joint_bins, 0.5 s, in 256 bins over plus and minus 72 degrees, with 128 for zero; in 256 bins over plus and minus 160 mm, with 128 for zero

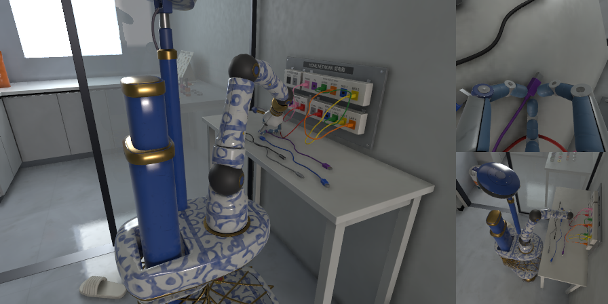R joints -42 15 -12 105 48 46 -23, 432 376 8, 6 61 -79, 90 30 31, 19, tips 0 -17 132, 16 9 133, -14 9 133. Torso joints 261. Base. Camera -255 -726 443, 37 84 -39, 91 -41 -1

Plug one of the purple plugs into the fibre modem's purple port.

128 128 128 129 129 127 127 9 128 134 128 122 124 127 134 124 127 128 128 128 128
